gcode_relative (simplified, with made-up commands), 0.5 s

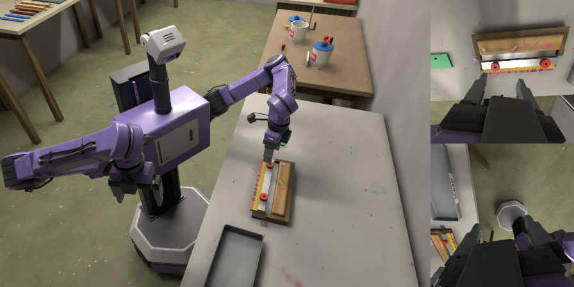R 361 -280 227, 0 0 -100, -72 -69 0, 94. L 431 186 136, -1 0 -100, 31 -95 0, 64. Base. Camera 822 -431 871, -53 48 -70, 66 75 1

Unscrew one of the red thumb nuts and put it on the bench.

T1 G91 G1 X-0.2 Y-0.4 Z0.0
T2 G91 G1 X-4.7 Y13.6 Z-37.4 A0.1 B-0.1 C-3.1 S42.0
